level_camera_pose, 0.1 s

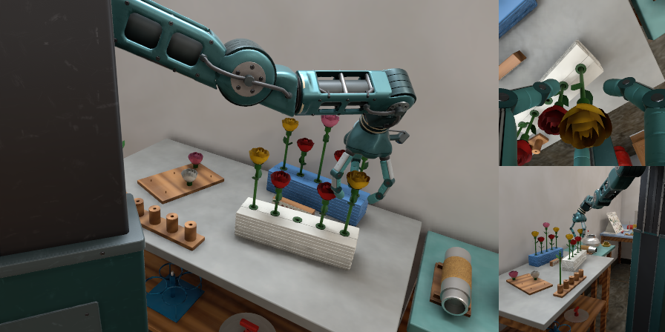R 263 399 694, -3 100 -5, -11 -5 -99, 59, tips 0 -38 152, 32 19 152, -33 19 152. Base. Camera 583, 4 46 89, 100 -8 0
R566600423497600495489495401059t500500500i500500500m500500500 B500500500

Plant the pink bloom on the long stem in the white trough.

R566600424497600495489495401061t500499500i501501500m499501500
